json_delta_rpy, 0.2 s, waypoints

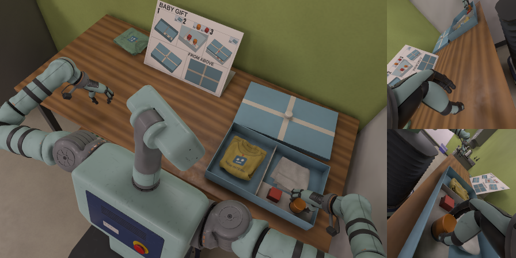R 367 -420 56, 2 7 -100, 29 96 7, 37, tips 12 13 104, 18 63 105, 4 63 105. L 339 415 103, 0 0 -100, -66 75 0, 32, tips 13 -17 105, 18 -62 106, 3 -62 105. Base. Camera -125 -200 994, 51 22 -83, 49 -87 7

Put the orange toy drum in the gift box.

{"right": {"position": {"x": 1.2, "y": -0.3, "z": -2.1}, "rotation": {"roll": 0.0, "pitch": 0.1, "yaw": -1.9}, "grip": 0.29, "thumb": {"thumb_x": 1.5, "thumb_y": 17.5, "thumb_z": -2.8}, "index": {"index_x": -0.3, "index_y": -10.7, "index_z": -2.0}, "middle": {"middle_x": -0.3, "middle_y": -6.9, "middle_z": -2.1}}, "left": {"position": {"x": -0.1, "y": -0.1, "z": 0.1}, "rotation": {"roll": 0.0, "pitch": -0.2, "yaw": 0.4}}, "base": {"forward": 0.1, "left": -0.6, "turn_left": 0.0}}
